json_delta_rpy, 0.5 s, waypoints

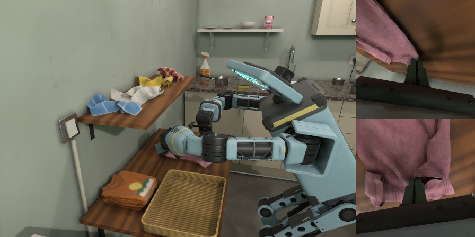R 482 -15 839, -1 -20 -98, -8 -98 20, 2. L 696 50 827, 30 -58 -76, 73 65 -21, 2. Base. Camera 321 1162 1491, 24 -90 -37, -97 -26 -1

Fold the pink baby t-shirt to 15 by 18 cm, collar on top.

{"right": {"position": {"x": 0.6, "y": 2.2, "z": -3.1}, "rotation": {"roll": -0.7, "pitch": 0.2, "yaw": 0.0}, "grip": 0.00}, "left": {"position": {"x": 0.1, "y": -0.2, "z": 0.1}, "grip": 0.00}}
